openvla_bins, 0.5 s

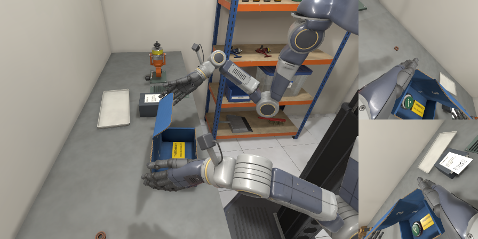R -9 -86 786, -34 76 -55, -76 13 64, 30, tips 58 103 74, 27 143 97, 4 153 102, -18 142 100, -40 122 86. L -18 92 555, -28 -36 89, 78 -62 0, 29, tips 55 -104 74, 27 -143 97, 4 -153 102, -18 -144 97, -40 -123 85. Base. Camera 616, 1 -79 -61

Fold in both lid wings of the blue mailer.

62 142 126 128 120 136 79 128 128 128 128 128 128 128 128 128 128 128 128 128 128 128 65 128 143 128 120 135 77 128 128 128 128 128 128 128 128 128 128 128 128 128 128 128 128 128 128
